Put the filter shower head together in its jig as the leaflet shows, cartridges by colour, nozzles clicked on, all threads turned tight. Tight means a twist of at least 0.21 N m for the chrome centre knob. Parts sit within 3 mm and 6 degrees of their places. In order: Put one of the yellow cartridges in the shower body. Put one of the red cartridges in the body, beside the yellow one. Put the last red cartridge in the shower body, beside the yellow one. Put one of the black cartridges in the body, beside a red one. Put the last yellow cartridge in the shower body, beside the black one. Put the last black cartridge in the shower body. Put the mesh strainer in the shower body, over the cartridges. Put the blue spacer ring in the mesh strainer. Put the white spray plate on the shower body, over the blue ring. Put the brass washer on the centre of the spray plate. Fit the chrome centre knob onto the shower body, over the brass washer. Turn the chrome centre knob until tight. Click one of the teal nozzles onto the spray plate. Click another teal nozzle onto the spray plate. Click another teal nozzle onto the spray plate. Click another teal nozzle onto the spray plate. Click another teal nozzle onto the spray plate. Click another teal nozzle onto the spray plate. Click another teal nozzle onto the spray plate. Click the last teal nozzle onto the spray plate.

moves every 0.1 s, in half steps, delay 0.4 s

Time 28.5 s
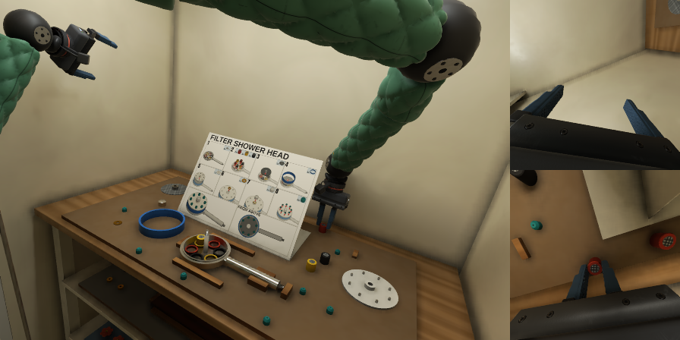C519 R576613460494599491417500556025e569477366 L388503477529522593443582499110e334594363

hold
R499496498
R499494498502500499500
R508484497503500498500
R520474490505500496500
R533470467503502498500
R539472442502506499500
R527472424
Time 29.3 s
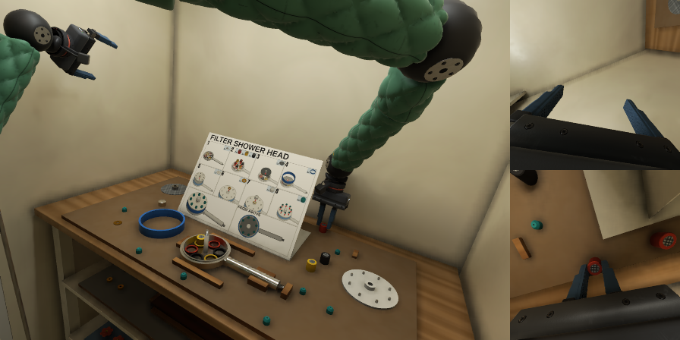C519 R577612459495600492417500556025e569476365 L388503477529522593443582499110e334594363

R508472415500504500500
R491470403500504500500
R475468393498504501500
R464466384498504501500
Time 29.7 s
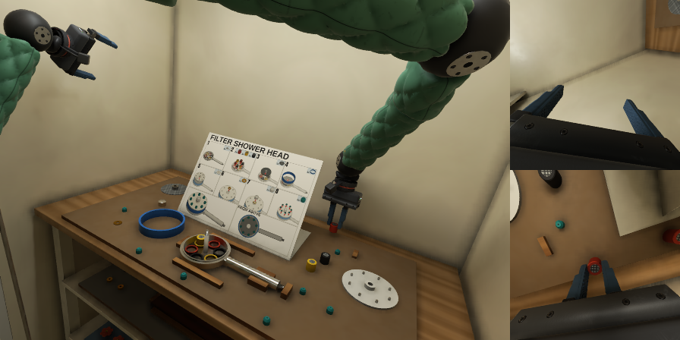C519 R584607449496600494419500558025e572474353 L388503477529522593443582499110e334594363

R453466383
R439470388500502500500
R425472396500502500500e493486409
R407478415498504501500e492490433
